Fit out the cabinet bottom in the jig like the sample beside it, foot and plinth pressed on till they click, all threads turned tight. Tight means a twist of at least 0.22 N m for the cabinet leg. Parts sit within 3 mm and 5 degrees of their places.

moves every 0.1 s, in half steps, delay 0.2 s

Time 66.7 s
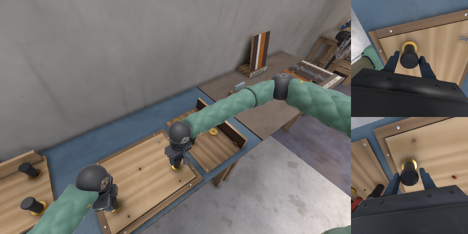C547 R508677347500600500419500442052e623603398 L442677301500600500479500598052e420596179

R502498499500500500483 L502496499500500500483
R504498499500500500500
hold
hold
R504498499500504500500 L504498499501504502500
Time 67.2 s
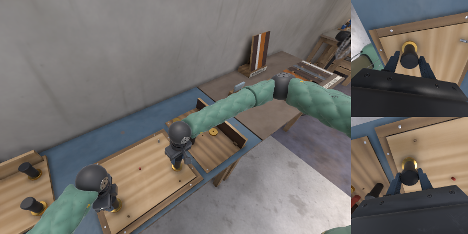C547 R508677347500600500420500441042e623603398 L442677301500600500478500598043e420596179

R504498499500538500500 L504498499501538502500
R502498499500582500500 L504498499500582500500
R502498499500608500500 L504498499500608500500
R504498499500614500500 L504498499500616500500
R504498499500616500500 L504498499500618500500e495492514
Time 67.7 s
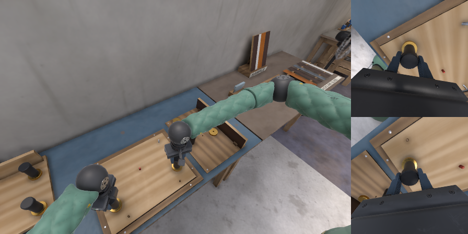C547 R508677347500600500403500475042e623605397 L442677301500600500516500599042e420596179

R504498499501614502500 L503498497500616500500
R504498499501612502500 L503498497500614500500
R504498499501616502500 L503498497500616500500
R504498499501616502500 L503498497500616500500
R504498499501614502500 L501498498500616500500e496492516
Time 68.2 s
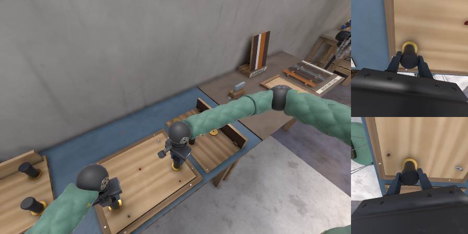C547 R508677347501600500429500571042e625616394 L443677302500600500594500535042e419593180

R504498499501612502500 L501498498500616500500
R504498499501616502500 L501498498500616500500
R504498499500614500500 L501498498500616500500
R504498499500614500500e497558466 L501498498501616502500
R504498499500616500500 L499498498501618502500
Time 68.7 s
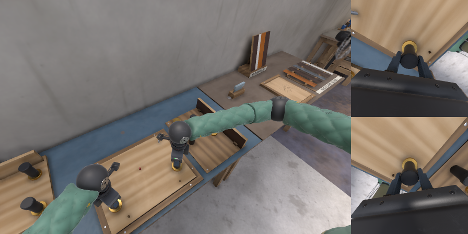C547 R508677347500600500524500597042e628628389 L443677302500600500577500437042e419591181

R503498497500616500500 L499498498501616502500e496490516
R503498497500616500500 L499498498501616502500
R503498497500614500500 L499498498501616502500
R503498497500614500500 L500498500501616502500
R503498497500614500500 L500498500500616500500
